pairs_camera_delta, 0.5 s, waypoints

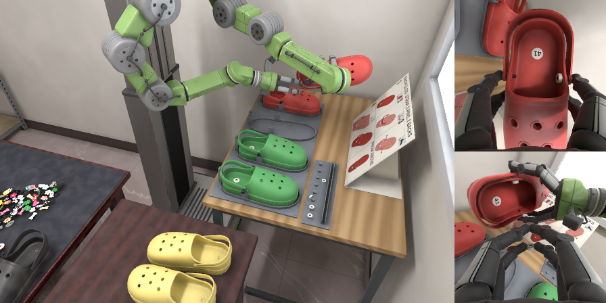R 267 -246 1267, 97 15 18, 14 26 -95, 0, tips 18 -7 146, 18 6 146, -18 14 147, -18 -13 147. L 390 -291 1294, 18 -26 95, -13 -96 -24, 111, tips 18 74 145, 18 -53 152, -18 -44 148, -18 63 144. Base. Camera 898, -3 -75 -66

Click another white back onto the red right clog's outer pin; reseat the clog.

R: position x=+39 y=-41 z=+20 rotation rx=-3.5 ry=-0.4 rz=-6.1 thumb thumb_x=+0 thumb_y=+3 thumb_z=-1 index index_x=+0 index_y=-4 index_z=-2 middle middle_x=+0 middle_y=-6 middle_z=-3 ring ring_x=+0 ring_y=+6 ring_z=-2 | L: position x=+0 y=+0 z=+0 rotation rx=+0.1 ry=+0.0 rz=+0.0 grip=-15 thumb thumb_x=+0 thumb_y=-52 thumb_z=+3 index index_x=+1 index_y=+77 index_z=-25 middle middle_x=+1 middle_y=+65 middle_z=-29 ring ring_x=+1 ring_y=-77 ring_z=-22 | base forward=+0 left=+0 turn_left=+0.0
